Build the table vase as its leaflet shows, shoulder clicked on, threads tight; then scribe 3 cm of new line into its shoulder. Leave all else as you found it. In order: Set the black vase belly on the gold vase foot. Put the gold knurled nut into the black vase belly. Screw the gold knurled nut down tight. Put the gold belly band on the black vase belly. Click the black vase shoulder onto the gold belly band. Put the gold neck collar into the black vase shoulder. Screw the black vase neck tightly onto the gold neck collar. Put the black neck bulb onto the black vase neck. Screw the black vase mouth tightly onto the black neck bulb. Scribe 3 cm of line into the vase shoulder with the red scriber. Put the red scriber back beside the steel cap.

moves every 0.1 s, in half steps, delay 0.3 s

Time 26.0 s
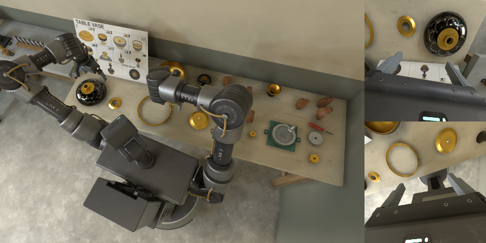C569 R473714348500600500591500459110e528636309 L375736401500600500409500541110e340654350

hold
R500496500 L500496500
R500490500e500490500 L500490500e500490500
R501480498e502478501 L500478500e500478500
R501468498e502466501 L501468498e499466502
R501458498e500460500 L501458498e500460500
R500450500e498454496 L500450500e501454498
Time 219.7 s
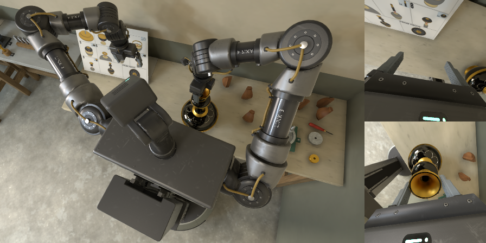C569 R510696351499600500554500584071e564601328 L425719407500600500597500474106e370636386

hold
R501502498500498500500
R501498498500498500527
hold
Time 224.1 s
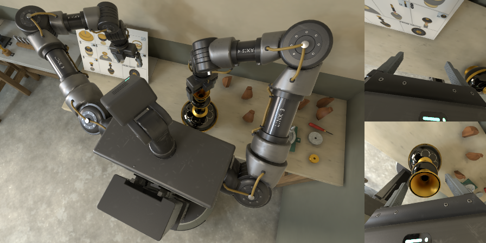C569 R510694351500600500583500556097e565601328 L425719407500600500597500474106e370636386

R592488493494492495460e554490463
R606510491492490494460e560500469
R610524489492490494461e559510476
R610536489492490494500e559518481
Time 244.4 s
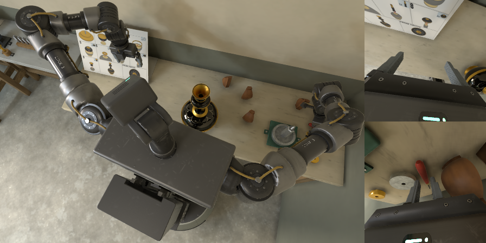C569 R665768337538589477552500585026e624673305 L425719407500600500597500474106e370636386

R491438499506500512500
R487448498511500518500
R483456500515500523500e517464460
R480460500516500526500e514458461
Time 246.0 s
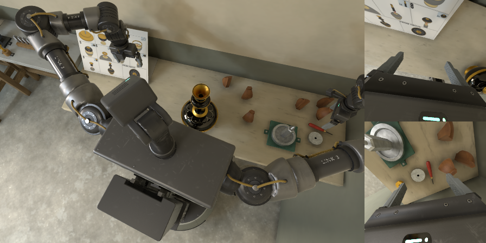C569 R656736337499600500552500585109e633651283 L425719407500600500597500474106e370636386

hold
hold
hold
hold
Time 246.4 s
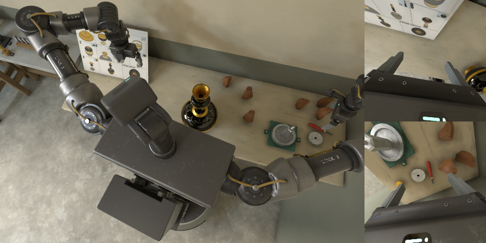C569 R656736337499600500552500585110e633651283 L425719407500600500597500474106e370636386

hold
hold
hold
hold
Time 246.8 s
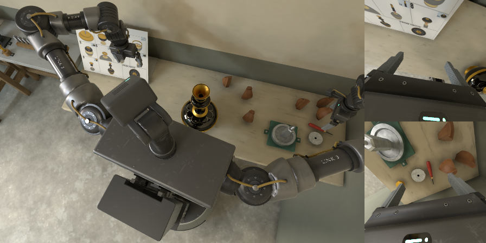C569 R656736337499600500552500585110e633651283 L425719407500600500597500474106e370636386

done
